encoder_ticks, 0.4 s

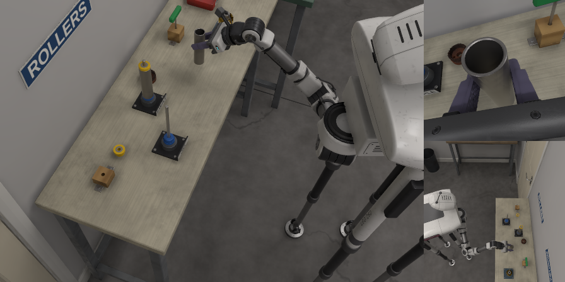R joints 105 57 -55 113 -123 75 8, 627 -472 143, 78 -31 -55, -38 -93 -2, 37. Torso joints 589. Base. Camera 653 649 1224, -5 -55 -84, -100 3 4
3245,2695,1426,3330,654,2896,2139,37,589,0,0,2048

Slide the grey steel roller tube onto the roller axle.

3191,2779,1483,3366,760,2950,2172,0,589,0,0,2048
